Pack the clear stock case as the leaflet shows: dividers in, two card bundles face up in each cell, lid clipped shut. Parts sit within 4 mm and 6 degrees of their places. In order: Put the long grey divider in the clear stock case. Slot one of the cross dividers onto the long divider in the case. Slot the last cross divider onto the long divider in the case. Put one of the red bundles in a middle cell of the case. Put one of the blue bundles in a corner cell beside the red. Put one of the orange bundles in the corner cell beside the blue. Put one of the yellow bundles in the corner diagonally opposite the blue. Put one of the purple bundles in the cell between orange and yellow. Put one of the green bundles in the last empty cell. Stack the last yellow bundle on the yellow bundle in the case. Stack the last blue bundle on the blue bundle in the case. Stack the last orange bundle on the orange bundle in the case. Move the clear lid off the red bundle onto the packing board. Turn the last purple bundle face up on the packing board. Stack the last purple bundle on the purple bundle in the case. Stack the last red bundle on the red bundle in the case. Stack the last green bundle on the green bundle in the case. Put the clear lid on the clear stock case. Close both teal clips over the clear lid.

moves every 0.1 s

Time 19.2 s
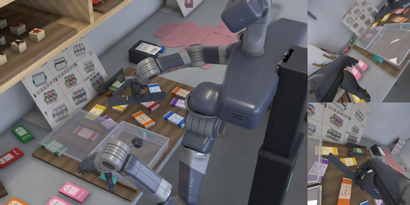C539 R483771591500600500464500593000t515538624i523553625m507551626r490543556l478542551e546738622 L458759472500600500564500423096t515512623i521394624m504394625r487393622l472396602e520767442

R495500447500482500500e480499481
R495500447499482500500e480498479
R496500447499482500500e480497478
R496499447500482500500e480496476
R495499447500482500500e480494474
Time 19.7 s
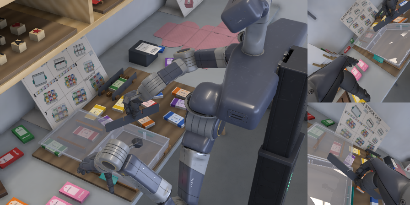C539 R480771562501600501434500576000t515538624i523553625m507551626r490543556l478542551e535736610 L458759472500600500564500423096t515512623i521394624m504394625r487393622l472396602e520767442

R495500447499482500500
R496503448499482501500
R496505449499482501500
R497508459500486500500e490497478
R499511473500491500500
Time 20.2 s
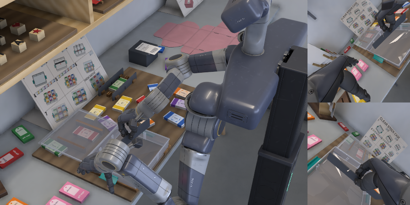C539 R477774536501600501415500553000t515538624i523553625m507551626r490543556l478542551e527734595 L458759472500600500564500423096t515512623i521394624m504394625r487393622l472396602e520767442

R500509486499495501500
R501504496
hold
R501499500500500500500
R501499500
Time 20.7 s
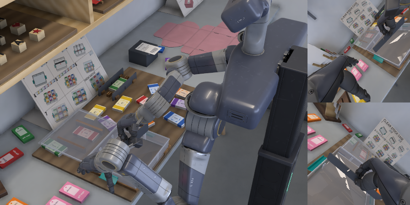C539 R477776533500600500413500550000t515538624i523553625m507551626r490543556l478542551e526735593 L458759472500600500564500423096t515512623i521394624m504394625r487393622l472396602e520767442

hold
hold
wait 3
R502501500501498501500
R502502500502495502500
R501502501502493503500
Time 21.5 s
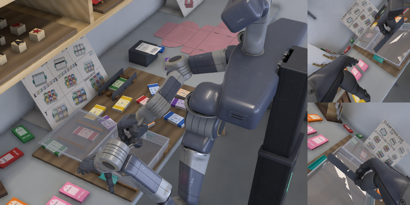C539 R477776533499600502412498547000t515538624i523553625m507551626r490543556l478542551e527735594 L458759472500600500564500423096t515512623i521394624m504394625r487393622l472396602e520767442

R501503502502493503500t499510496
R501505502502495502500
R501506501501497502500
R501504500
hold
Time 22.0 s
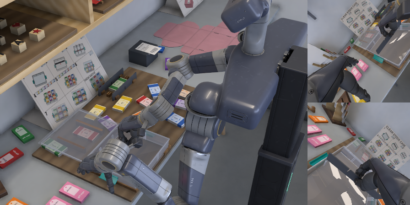C539 R476779534495600504408493539000t515538624i523553625m507551626r490543556l478542551e528736596 L458759472500600500564500423096t515512623i521394624m504394625r487393622l472396602e520767442

R502500501500500500500
hold
R501499500
hold
hold
hold
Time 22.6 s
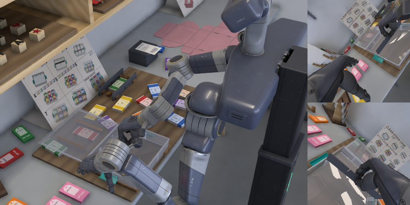C539 R476779534495600504408494539000t515538624i523553625m507551626r490543556l478542551e528736596 L458759472500600500564500423096t515512623i521394624m504394625r487393622l472396602e521767442

hold
hold
R501499502
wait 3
R502499500500501501500
R502500499501501501500
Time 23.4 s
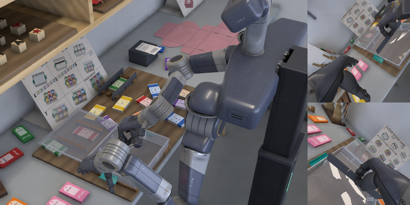C539 R476779534494600504409493540000t515538624i523553625m507551626r490543556l478542551e528736596 L458759472500600500564500423096t515512623i521394624m504394625r487393622l472396602e521767442

R502501499
R502502500
R502504500
R501505501
R501505501e499499500
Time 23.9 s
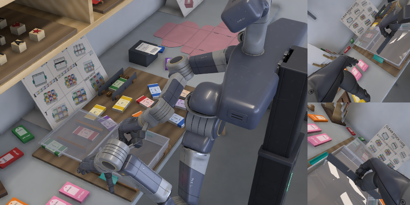C539 R477781534494600505409493540000t515538624i523553625m507551626r490543556l478542551e528737595 L458759472500600500564500423096t515512623i521394624m504394625r487393622l472396602e520767442

R501505500
R501503500
hold
hold
hold
hold
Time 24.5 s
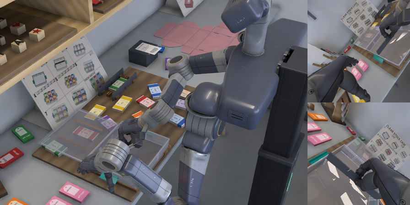C539 R476782534494600505409492540000t515538624i523553625m507551625r490543556l478542551e528737596 L458759472500600500564500423096t515512623i521394624m504394625r487393622l472396602e520767442

R502495500
R502490500
R501487500
R501488500
hold
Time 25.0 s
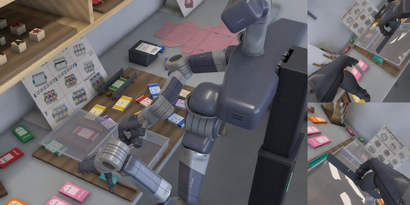C539 R477777534494600505409492540000t515538624i523553625m507551626r490543556l478542551e527735596 L458759472500600500564500423096t515512623i521394624m504394625r487393622l472396602e520767442

R501497500
hold
hold
R502500501
hold
hold
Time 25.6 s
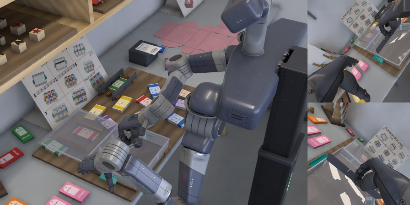C539 R477777534494600505409493540000t515538624i523553625m507551626r490543556l478542551e527735596 L458759472500600500564500423096t515512623i521394624m504394625r487393622l472396602e520767442

Ri499497499m499493497
hold
hold
R501503500500501501500
R501505499501502502500
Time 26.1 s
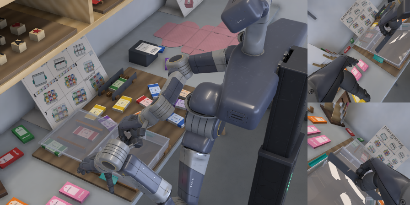C539 R477778534493600505409492541000t515538624i523553625m507551626r490543556l478542551e527736595 L458759472500600500564500423096t515512623i521394624m504394625r487393622l472396602e520767442

R501504499
hold
Rt500509497i500496498m499493496
hold
hold
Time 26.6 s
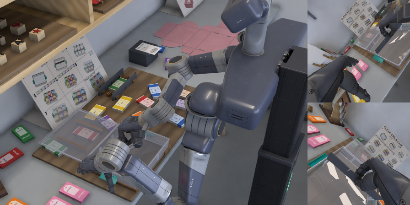C539 R476779534493600506410491542000t515538624i524553624m507551625r490543556l478542551e527736594 L458759472500600500564500423096t515512623i521394624m504394625r487393622l472396602e520767442

hold
hold
R501499501501498500500
R501499501501497500500
hold
R501500501500499500500
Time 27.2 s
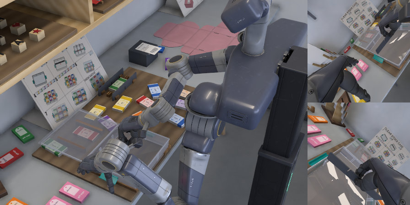C539 R476779534493599507408490539000t515538624i524553624m507551625r490543556l478542551e527736595 L458759472500600500564500423096t515512623i521394624m504394625r487393622l472396602e520767442

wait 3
R501499500
hold
hold
R501500500500500499500
R501500500501500499500
R502501500
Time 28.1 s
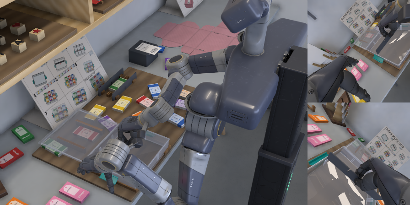C539 R476779534494600508408491539000t515538624i524553624m507551625r490543556l478542551e527736595 L458759472500600500564500423096t515512623i521394624m504394625r487393622l472396602e520767442

R502502500
R502504500
R501505500
R501505501
R501505501e500499500
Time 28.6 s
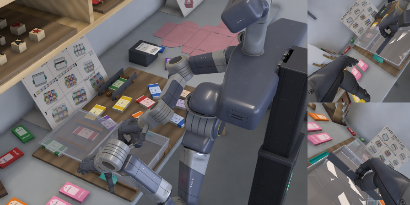C539 R476782534494599508408491538000t515538624i524553624m507551625r490543556l478542551e528737595 L458759472500600500564500423096t515512623i521394624m504394625r487393622l472396602e520767442

R501503500
hold
hold
hold
hold
R502506501
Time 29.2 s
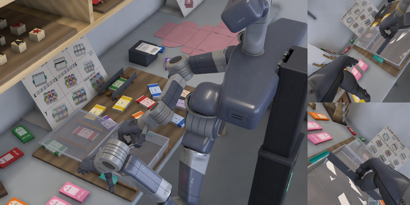C539 R476783534494599508408491538000t515538624i524553624m507550625r490543556l478542551e527737595 L458759472500600500564500423096t515512623i521394624m504394625r487393622l472396602e520767442

R502512501
R502515500
R501514500
R501511500
R502507501
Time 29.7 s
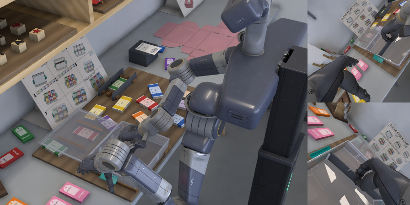C539 R476790534494599508408491538000t515538624i524553624m507550625r490543556l478542551e529740594 L458759472500600500564500423096t515512623i521394624m504394625r487393622l472396602e520767442

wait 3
R501500500t500505499i499498500m499496498
R501501500t500499500i500499500m500499500
Rt500499500i500502500m500502500
Rt500498500i500503500m500503500
Rt500497500i500505500m500504500
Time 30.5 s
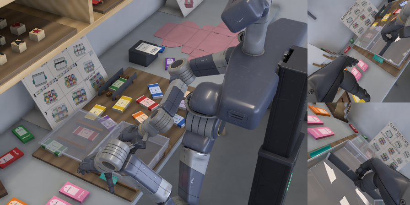C539 R476791534494599508408491539002t515536624i524555625m507552626r490543556l478542551e530741594 L458759472500600500564500423096t515512623i521394624m504394625r487393622l472396602e520767442

Rt500495500i500506500m500509500r500499502l500499501
Rt500497500r500497503l501498505
Rr500498506l500499504
R501498500t500498500i500503501m500504500r500499504l501498504
R501489500t500491500i500510501m499510500l500499504e496493501
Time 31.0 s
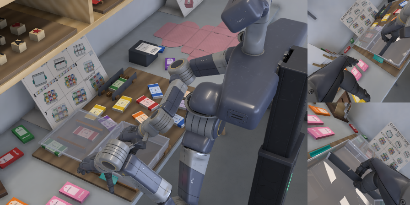C539 R476791534494599508408491539014t515532624i524561625m507561626r490540561l478540555e530741594 L458759472500600500564500423096t515512623i521394624m504394625r487393622l472396602e520767442

R501478502r500501504l501499504e495489503
R500473515499501500500l500500503e500489514
R500474530m500502500e506490526
R499482544499502499500r500500502l500500501e513493535
R498491551e520497539
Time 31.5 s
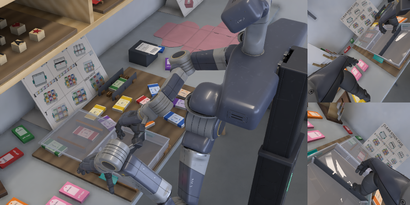C539 R476779545494600507409492540032t515524624i524570626m506571626r490541565l478539559e531735605 L458759472500600500564500423096t515512623i521394624m504394625r487393622l472396602e520767442

R498497553499501499500r500499501e525499538
R498499553499502499500e528499536
R498500552e529498533
R498500553499501499500e530498530
R498500553499502499500e530497527
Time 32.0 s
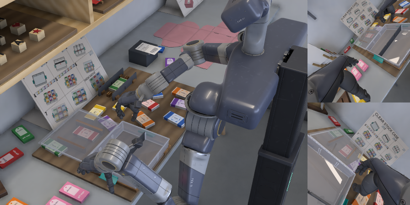C539 R474779574496600505410495542032t515523624i524570626m506571626r490540566l479539560e547735624 L458759472500600500564500423096t515512623i521394624m504394625r487393622l472396602e520767442

R498500553e530496524
R498500553499502500500e529496521
R498500553499502499500e527496518
R498499553499502499500e525495515
R498499553e524495513
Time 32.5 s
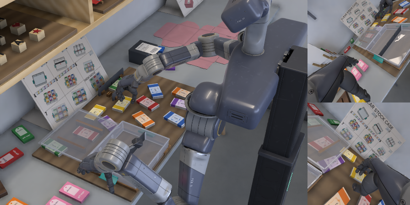C539 R473779604498600503411497546032t515523624i524570626m506571626r490540566l479539560e563732635 L458759472500600500564500423096t515512623i521394624m504394625r487393622l472396602e520767442

R498500553499501500500e520495510
R498500553499502500500e516495508
R498500553499502499500e513496506
R498501552e509495505
R498503551499502500500e507495504
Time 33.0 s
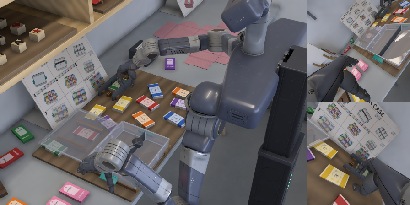C539 R471780633500600501412499548032t515523624i524570626m506571626r490540566l479539560e571729640 L458759472500600500564500423096t515512623i521394624m504394625r487393622l472396602e520767442

R498506549
R499509537500501500500
R500511522500501500500
R500508509
hold
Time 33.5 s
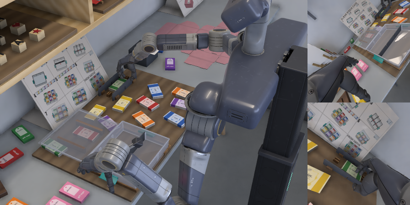C539 R470784650500600500413500550032t515523624i524570626m506571626r490540566l479539560e572730640 L458759472500600500564500423096t515512623i521394624m504394625r487393622l472396602e520767442

R501500500
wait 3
R501499499
hold
R501499498
hold
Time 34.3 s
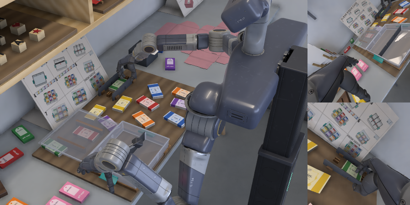C539 R470784650500600500413500550032t515523624i524570626m506571626r490540566l479539560e572730640 L458759472500600500564500423096t515512623i521394624m504394625r487393622l472396602e520767442

hold
hold
R500507500t500504500i500494500m500494500
R500515500
R500515500t500504501i500494500m500494500
R501511500t500504501i500494500m500494500
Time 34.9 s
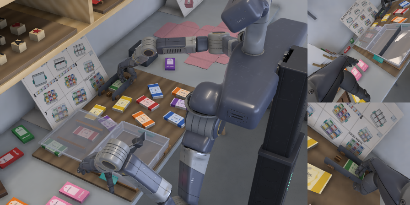C539 R470789650500600500413500550023t515527624i524565626m506565626r490540566l479539560e572733638 L458759472500600500564500423096t515512623i521394624m504394625r487393622l472396602e520767442

R501507500t500504500i500494500m500494500
R501504500t500506500i500494500m500494500
Rt500507500i500493500m500494500
Ri500494500m500494500
Rt500506499i500493499m500494499
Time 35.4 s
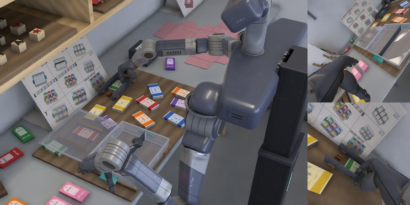C539 R470792650500600500413500550006t515535625i524555626m506556626r490540566l479539560e572734638 L458759472500600500564500423096t515512623i521394624m504394625r487393622l472396602e520767442

Rt500506499m500495499
Rt500506500i500498500m500499500
Rt500502499i499498499m500499499
Rt501506497i498496498m500497498r500500499l500500499
Rt501510496i498493497m499494497r500500497l501500497
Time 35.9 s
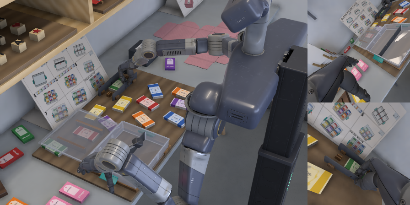C539 R470791650500600500413500550000t515538624i524553626m506553625r490540566l478539559e572734638 L458759472500600500564500423096t515512623i521394624m504394625r487393622l472396602e520767442

Rt501511496
R502500500r500500497l501501497
Rr500500497l501501497
hold
Rr500500497l500500498
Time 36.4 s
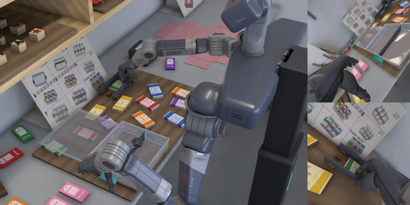C539 R470792650500600500413500550000t515539624i524552625m506553625r491540561l479540554e572734638 L458759472500600500564500423096t515512623i521394624m504394625r487393622l472396602e520767442

hold
R501494500t501510497r499500497l500500498
R501485500e499490504
R501476496500498500500
R501473488500495500500r500501499l500501499
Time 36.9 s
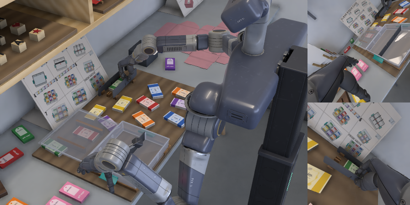C539 R470785649500600501412500548000t515538624i524552625m506552625r490540558l479540552e572731639 L458759472500600500564500423096t515512623i521394624m504394625r487393622l472396602e520767442

R500475475499491500500
R500481462500487500500
R500488453500483500500r500501499l500501499e498495501
R500492451500482500500e496496500
R500493451499482500500e493499498
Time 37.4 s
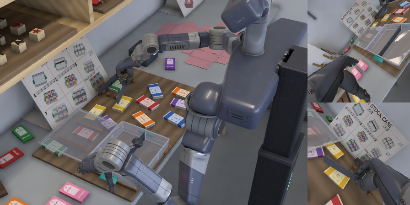C539 R469777626500600501402500522000t515538624i524552625m506552625r490541557l478542551e572728640 L458759472500600500564500423096t515512623i521394624m504394625r487393622l472396602e520767442

R500494451499482500500r500501499e490500497
R500494451500482500500e489498497
R500494451500482500500e487498496
R500494451500482500500e485498495
R500494452499482500500e483499494
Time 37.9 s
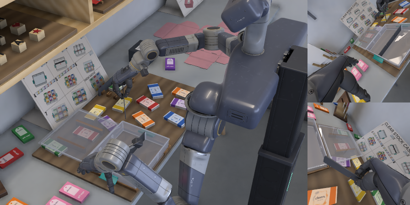C539 R469774599500600501401500487000t515538624i524552625m506552625r490542556l478542551e566727638 L458759472500600500564500423096t515512623i521394624m504394625r487393622l472396602e521767442

R500494452499483500500e481497493
R501494451500483500500
R501494451500482500500
R500494452500482500500
R500494452499482500500
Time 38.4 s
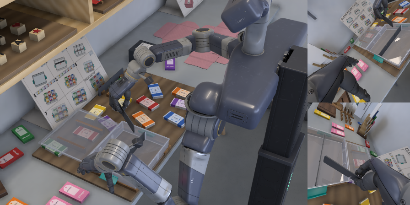C539 R468771572500600501411500455000t515539624i524552625m506552625r490542556l478542551e554726633 L458759472500600500564500423096t515512623i521394624m504394625r487393622l472396602e520767442

R500494452499482500500e475496484
R500495452500483500500e474495482
R500494452500483500500e474497479
R501495451499482500500e474498476
R501496452499482501500e475499474
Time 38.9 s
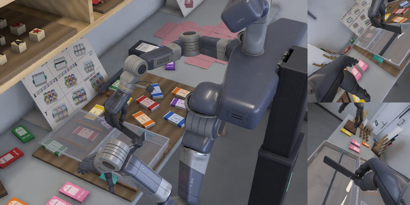C539 R467768545500600500431500428000t515539624i524552625m506552625r490542556l478542551e539724622 L458759472500600500564500423096t515512623i521394624m504394625r487393622l472396602e520767442

R501502453500483501500e476502471
R500509455500484500500e478505469
R501515464499487500500e485508474
R501517480499492500500
R501514492
